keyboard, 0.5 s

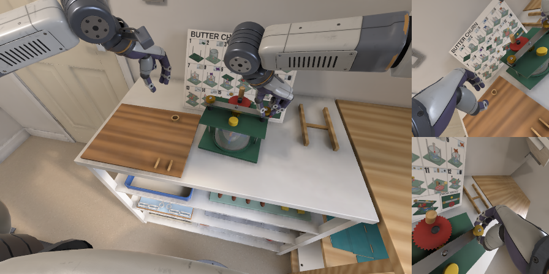R 174 357 393, 1 100 0, 96 -1 27, 15, tips 6 33 123, 27 63 125, 5 63 125, -10 41 57, -22 42 51. L -135 300 445, 0 100 0, -51 0 -86, 30, tips 15 -24 124, 24 -69 125, 6 -70 126, -10 -40 66, -21 -39 59. Base. Head 12 51. Camera 532, 0 77 64, 100 0 0

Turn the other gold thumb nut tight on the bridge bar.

R> z19 thumb -14 -44 14 index 5 28 6 middle 0 28 7 ring 0 -1 2 little 0 -1 1
